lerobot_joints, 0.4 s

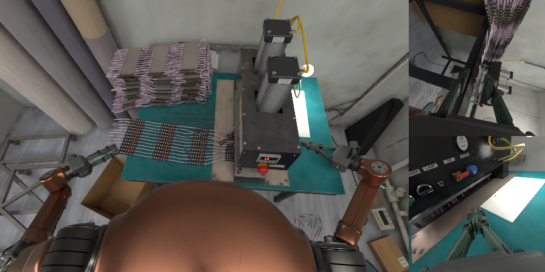R joints 2 29 33 78 -88 87 -86, 505 -433 863, 57 73 -38, 79 -62 0, 0. L joints -13 50 -7 67 -26 69 -34, 432 471 802, 64 -76 -14, 9 -10 99, 42. Torso joints 411. Camera 85 4 1692, 46 3 -89, 7 -100 0
{"right_j1.pos": 2.0, "right_j2.pos": 28.7, "right_j3.pos": 32.9, "right_j4.pos": 77.6, "right_j5.pos": -87.8, "right_j6.pos": 87.3, "right_j7.pos": -86.2, "right_grip.pos": 0, "left_j1.pos": -12.7, "left_j2.pos": 50.1, "left_j3.pos": -7.4, "left_j4.pos": 66.6, "left_j5.pos": -26.0, "left_j6.pos": 69.5, "left_j7.pos": -34.1, "left_grip.pos": 31, "t1.pos": 411.0}

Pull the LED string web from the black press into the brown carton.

{"right_j1.pos": 2.0, "right_j2.pos": 28.7, "right_j3.pos": 32.9, "right_j4.pos": 77.6, "right_j5.pos": -87.8, "right_j6.pos": 87.3, "right_j7.pos": -86.2, "right_grip.pos": 0, "left_j1.pos": -9.9, "left_j2.pos": 48.2, "left_j3.pos": -9.4, "left_j4.pos": 70.6, "left_j5.pos": -28.2, "left_j6.pos": 63.1, "left_j7.pos": -31.7, "left_grip.pos": 31, "t1.pos": 411.0}
